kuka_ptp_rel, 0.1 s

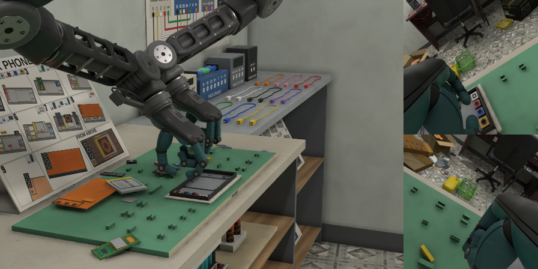R joints 22 54 -76 116 69 -89 -116, 167 -228 55, 0 -6 -100, -100 4 0, 0, tips 22 45 81, 17 48 125, 6 43 74, -10 40 66. L joints 54 7 -114 95 89 -68 -91, 139 -33 48, 0 5 -100, 100 0 0, 9, tips 17 -30 107, 18 -64 108, 7 -44 74, -10 -41 66. Torso joints 533. Base. Camera -336 1023 419, 37 -90 -24, -93 -38 -1

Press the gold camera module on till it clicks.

R: PTP_REL {A1 -1.06, A2 -0.20, A3 1.30, A4 -0.04, A5 1.08, A6 2.18, A7 3.92}
L: PTP_REL {A1 -0.41, A2 3.43, A3 0.43, A4 2.24, A5 -1.05, A6 2.63, A7 3.89}
L: GRIP(23.6)
